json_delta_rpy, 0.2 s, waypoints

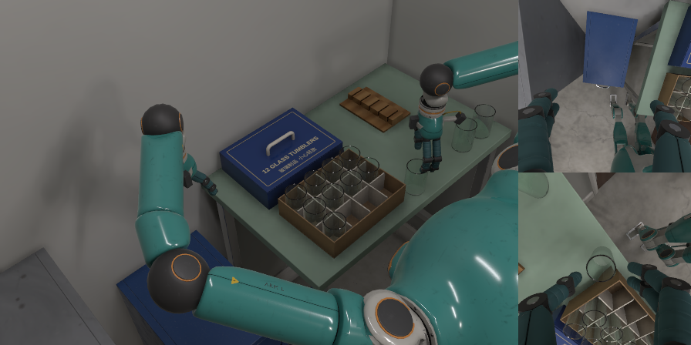R 337 -317 928, 1 0 -100, -77 64 0, 64, tips 0 -41 145, 12 40 146, -12 40 147. L 536 257 1077, 0 0 -100, 0 -100 0, 126, tips 0 75 145, 12 -74 147, -12 -74 147. Base. Camera -166 643 1968, 53 -45 -72, -70 -70 -8

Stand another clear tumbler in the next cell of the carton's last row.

{"right": {"position": {"x": 3.2, "y": -1.8, "z": -1.9}, "rotation": {"roll": 0.2, "pitch": 0.3, "yaw": 0.0}, "thumb": {"thumb_x": 0.0, "thumb_y": -0.3, "thumb_z": 0.0}, "index": {"index_x": 0.0, "index_y": 0.3, "index_z": 0.0}, "middle": {"middle_x": 0.0, "middle_y": 0.1, "middle_z": 0.0}}, "left": {"position": {"x": 3.7, "y": -2.3, "z": -1.5}, "rotation": {"roll": 0.2, "pitch": 0.3, "yaw": 0.0}}, "base": {"forward": 1.5, "left": -0.7, "turn_left": 0.0}}
